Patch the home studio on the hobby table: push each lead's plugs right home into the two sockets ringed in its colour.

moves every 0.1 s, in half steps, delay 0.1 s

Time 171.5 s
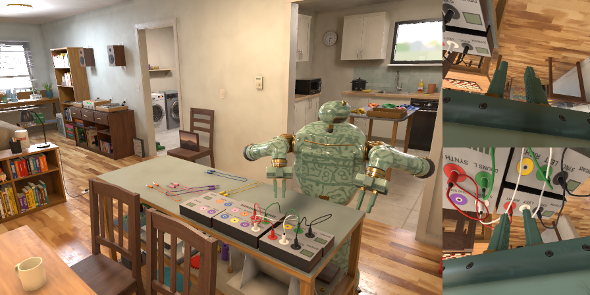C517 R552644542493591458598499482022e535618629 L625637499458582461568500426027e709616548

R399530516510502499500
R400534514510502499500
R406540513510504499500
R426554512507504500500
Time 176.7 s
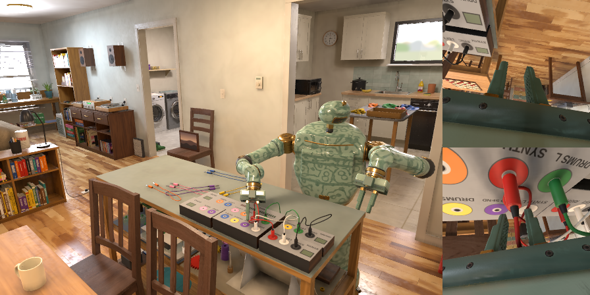C517 R525668540487577437598500479027e526639645 L625637499458582461568500426027e709616548

R510490540507500500500
R512496541506500499500
R512502541506500499500
R511506538507500497500
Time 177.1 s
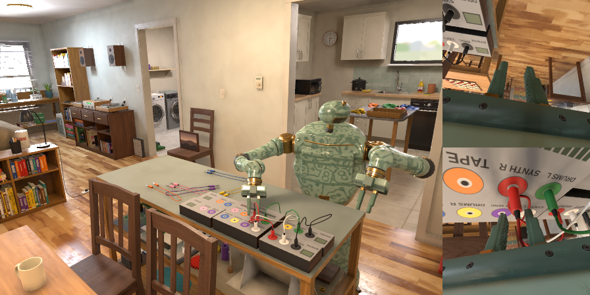C517 R527667548487579441598500479027e524638650 L625637499458582461568500426027e709616548

R509508530506500499500
R506508520504500500500
R503506509503500499500
R502502504
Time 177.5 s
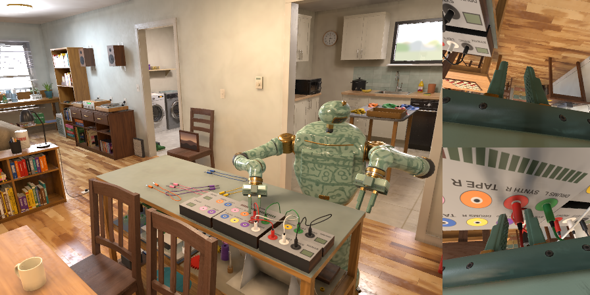C517 R529669553487582444598500479027e522638654 L625637499458582461568500426027e709616548

hold
hold
R503500499
R504502498500500500473
R504502498
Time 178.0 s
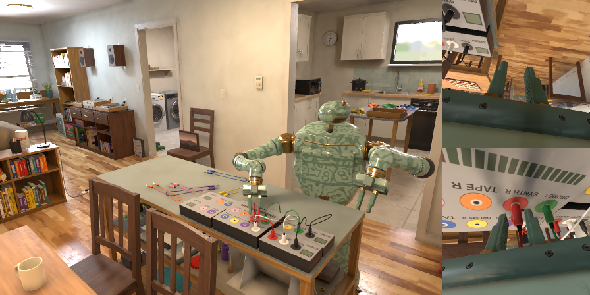C517 R529669553488582444598500479027e522638654 L625637499458582461568500426027e709616548

hold
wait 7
R498508499
R499516497
R498524496
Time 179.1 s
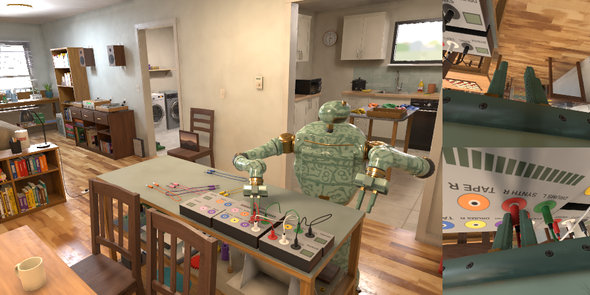C517 R529669553488582444598500479013e522638654 L625637499458582461568500426027e709616548

R498530496
R498530496
R498532496
hold
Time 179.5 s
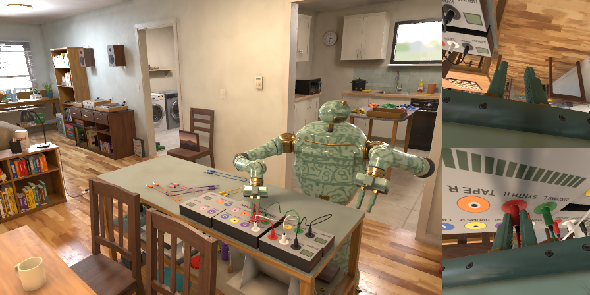C517 R529670553487581443598500479013e522639654 L625637499458582461568500426027e709616548

hold
hold
hold
R498520499
R499510502
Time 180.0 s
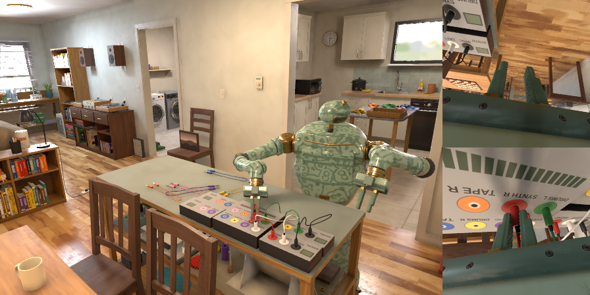C517 R529670553487581442598500479013e522639654 L625637499458582461568500426027e709616548

R499504502
R501498503
hold
R501496503
hold
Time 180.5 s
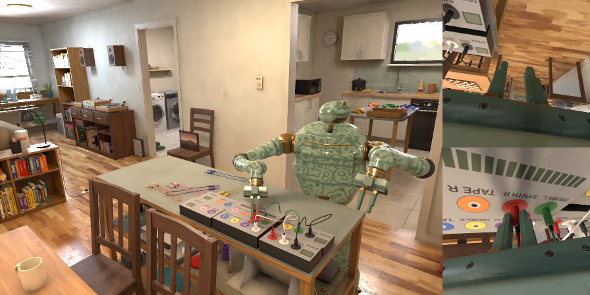C517 R529670553487581443598500479013e522639654 L625637498458582461568500426027e710616548

hold
R501498503
R501500503501500498515
hold
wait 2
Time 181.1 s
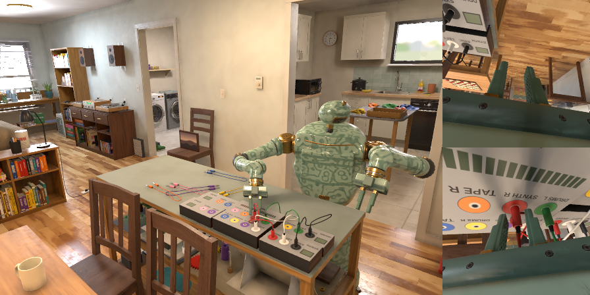C517 R529670553488582444598500479028e522639654 L625637499458582461568500426027e709616548

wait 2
R501496503
R503482514
R505464525
R508444539e485466526
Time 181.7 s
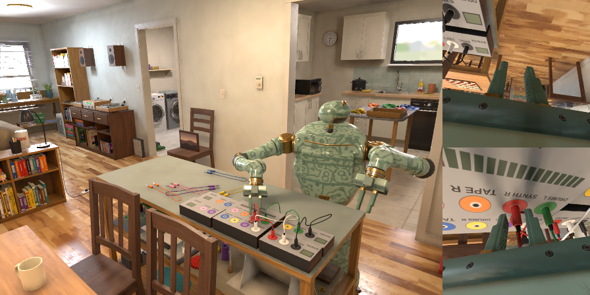C517 R529669554488582444598499479028e522638655 L625637499458582461568500426027e709616548

R512430548
R513424554
R511424553502498501500
R511424553
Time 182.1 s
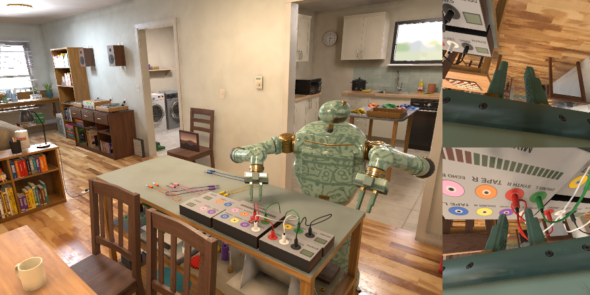C517 R532655564488582443598500478028e518630662 L625637499458582461568500426027e709616548

R512428551
R509442541
R506462528
R502482511
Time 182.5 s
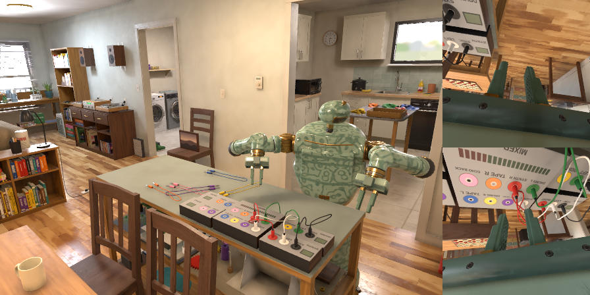C517 R534640574488582444598500479028e517623668 L625637499458582461568500426027e709616548

R501494503
hold
hold
R502498501 B499500499
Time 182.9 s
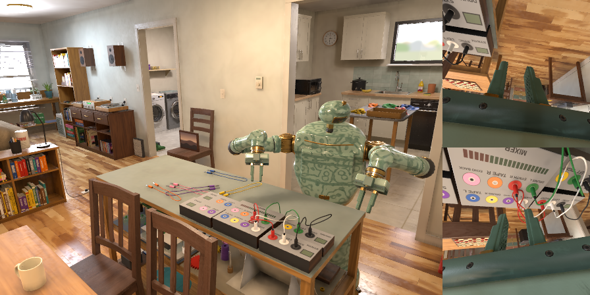C517 R534638575488582444598500479028e517622668 L625637499458582461568500426027e709616548

B492498490
B480494473
B468491456
B459489445
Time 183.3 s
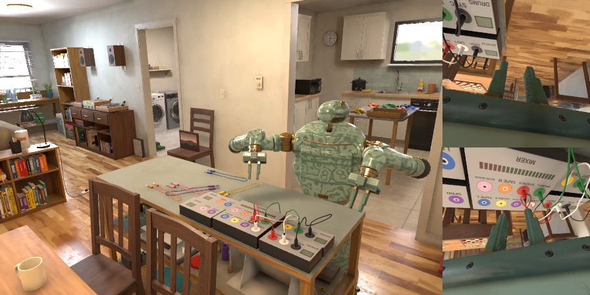C517 R530638587485582445597500474028e517622677 L616638506456582464563500423027e706616551

B456488441
B459489445
B468491456
B480495472
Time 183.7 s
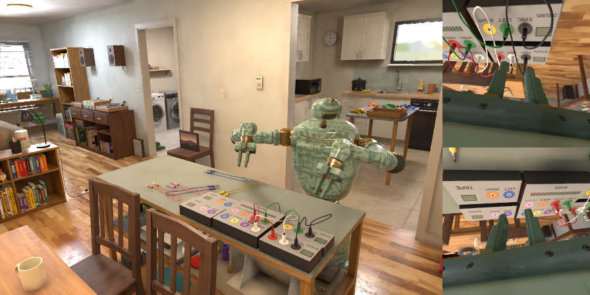C517 R521638630476582448591500458028e523622720 L592636535451582471550499413027e688616563

hold
hold
hold
hold
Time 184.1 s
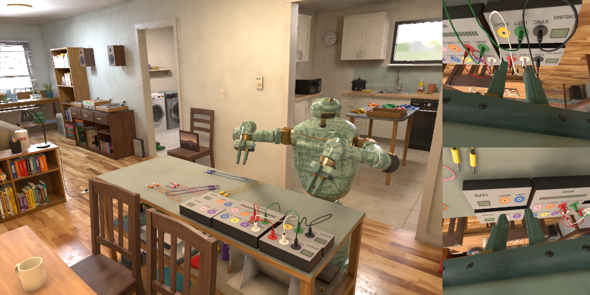C517 R520638636475582449589500455028e526622731 L589637539450582473547500412027e683616567

hold
hold
hold
R501500503504494505500
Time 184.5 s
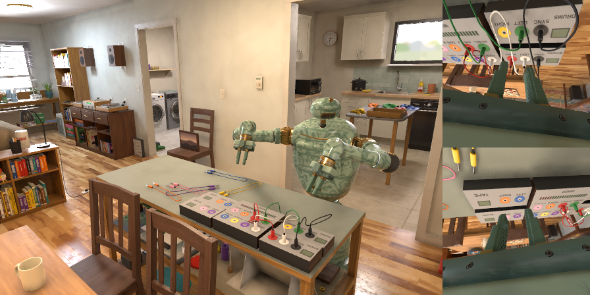C517 R520638637475582449589500455028e526622731 L589637540450582473547500412027e683616567

R500500504508488510500
R500502504512482515500
R498506506517476518500
R496508509519474522500
